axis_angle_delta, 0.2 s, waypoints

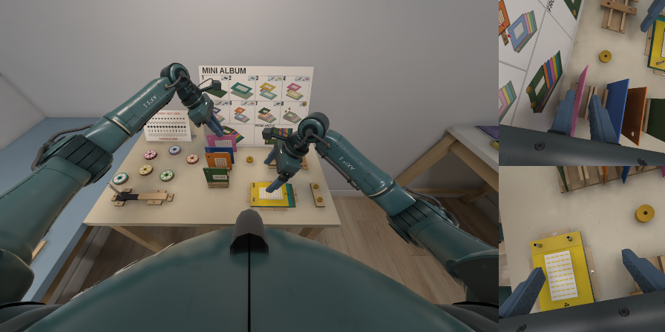R 435 -65 860, 0 43 -90, 100 0 0, 104. L 592 107 915, 0 -47 -88, -100 0 0, 20. Base. Head 0 50. Camera 107 0 1294, 64 0 -77, 0 -100 0

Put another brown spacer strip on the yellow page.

right position: 3.8 -2.9 0.0; rotation: -0.15 -0.91 -0.38 0.2
left position: 0.0 -0.3 -1.7; rotation: -0.01 -0.97 0.23 0.1
head: 0.2 0.0
